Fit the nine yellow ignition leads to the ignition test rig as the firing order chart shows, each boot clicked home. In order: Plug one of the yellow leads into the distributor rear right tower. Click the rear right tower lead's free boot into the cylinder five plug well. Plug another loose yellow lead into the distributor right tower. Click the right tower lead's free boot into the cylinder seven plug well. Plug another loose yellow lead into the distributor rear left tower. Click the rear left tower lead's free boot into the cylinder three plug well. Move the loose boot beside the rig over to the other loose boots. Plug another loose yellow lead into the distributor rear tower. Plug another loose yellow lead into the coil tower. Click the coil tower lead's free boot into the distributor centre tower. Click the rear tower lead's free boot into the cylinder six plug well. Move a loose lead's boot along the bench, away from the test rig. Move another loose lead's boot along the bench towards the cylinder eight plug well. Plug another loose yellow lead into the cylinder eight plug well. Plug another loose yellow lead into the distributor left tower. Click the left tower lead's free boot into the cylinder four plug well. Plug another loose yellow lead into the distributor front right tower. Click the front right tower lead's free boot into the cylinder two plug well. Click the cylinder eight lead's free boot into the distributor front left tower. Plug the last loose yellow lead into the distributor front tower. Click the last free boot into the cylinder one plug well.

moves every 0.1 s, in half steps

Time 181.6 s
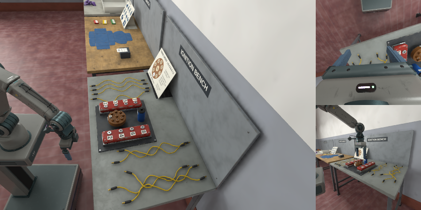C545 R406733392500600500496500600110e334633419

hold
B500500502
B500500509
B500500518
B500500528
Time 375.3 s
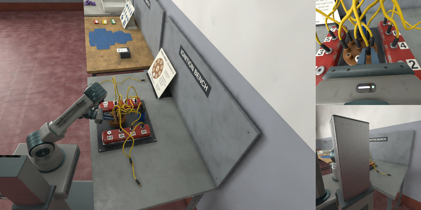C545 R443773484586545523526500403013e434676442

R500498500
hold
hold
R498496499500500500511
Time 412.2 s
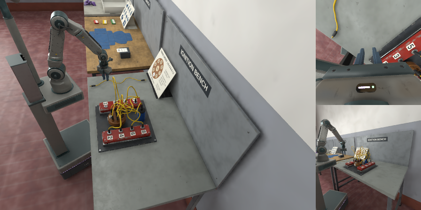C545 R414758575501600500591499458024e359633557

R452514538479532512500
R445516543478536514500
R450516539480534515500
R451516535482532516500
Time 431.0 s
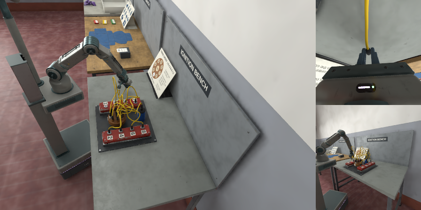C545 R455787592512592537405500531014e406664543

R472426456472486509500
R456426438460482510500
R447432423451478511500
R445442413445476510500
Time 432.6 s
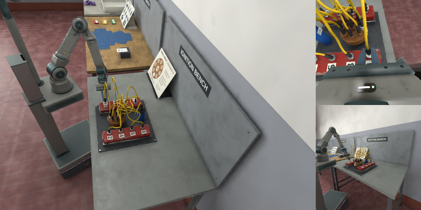C545 R421768522519565426403499475014e379650586

hold
R499504497500500500500
hold
hold
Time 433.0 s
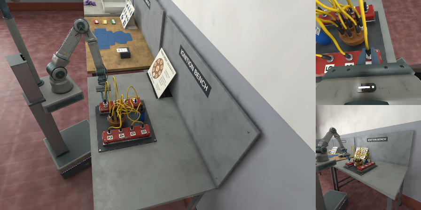C545 R421769521519565426403499475014e381652587

hold
hold
hold
hold
R503510497
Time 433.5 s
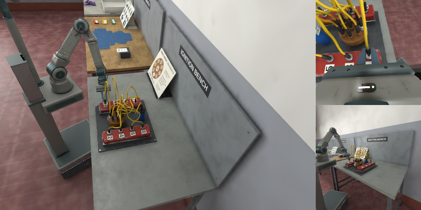C545 R421770521519565426403500475014e381652587

R503522497
R503524497
R501520498
R500516500
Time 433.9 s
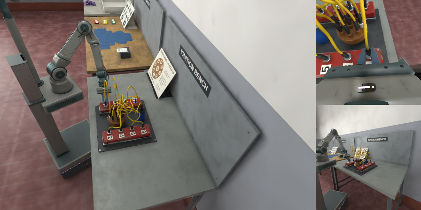C545 R421774520519565426403499475014e385656590

R500514500
R503510499
hold
hold
hold
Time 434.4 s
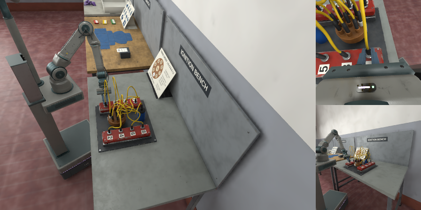C545 R421776520519565426403499475014e387658591

R503512499503500499500
R501522498
R503526499504500502500
R503528499505500502500
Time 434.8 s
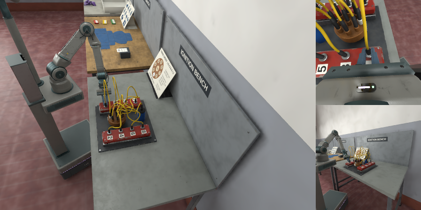C545 R421778520519565426403500475014e389660593

R503524499
R502524501502498501500
hold
hold
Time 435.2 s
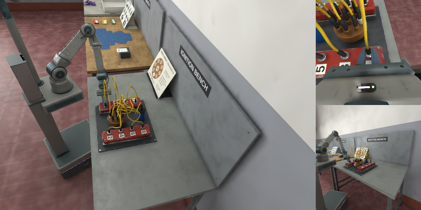C545 R421779520520564426403500475014e389662594

hold
R502508501
R502500501
R502498501
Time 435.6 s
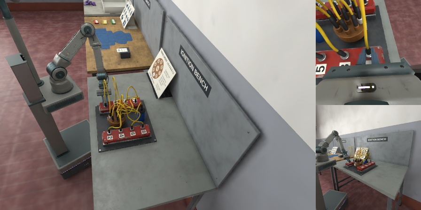C545 R421779520519565426403500475014e389661593

hold
hold
R502498501500500500516
hold
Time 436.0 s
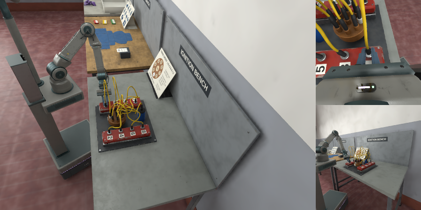C545 R421779520519566427403499475028e389661593

hold
hold
R497490507
R494472524
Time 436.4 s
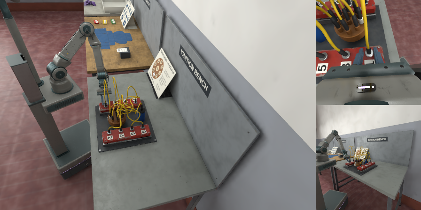C545 R421777522519566427403500475030e388660592

R491460535
R488458541
R486460551502500501500
R483462567
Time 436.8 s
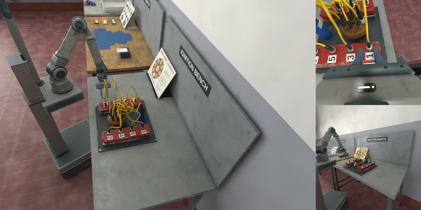C545 R418768532519566428403500474030e377649588

R478468582504500502500
R474476596508502501500
R474482600508502501500
R475486598507500503500
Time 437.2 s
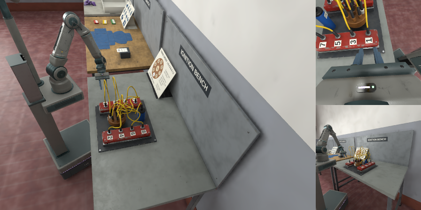C545 R413763553518570431403500475030e366643586

R478490587507500503500
R484494565505500502500
R489498539504500502500
R496500518
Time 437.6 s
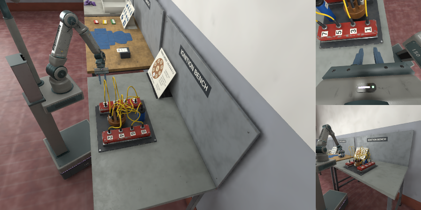C545 R410761564517572433403500474030e362642586

hold
hold
hold
hold
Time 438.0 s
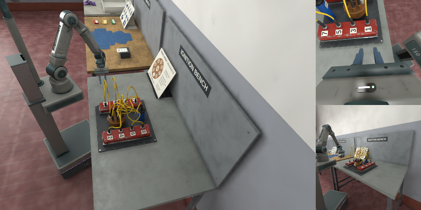C545 R410761565517573434403499474030e362642586

hold
hold
hold
hold
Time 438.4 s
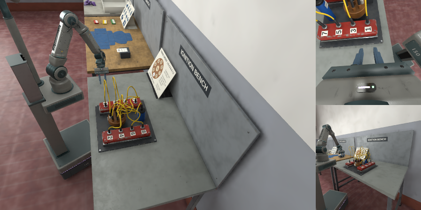C545 R410761565517573434403499474030e362642586

done
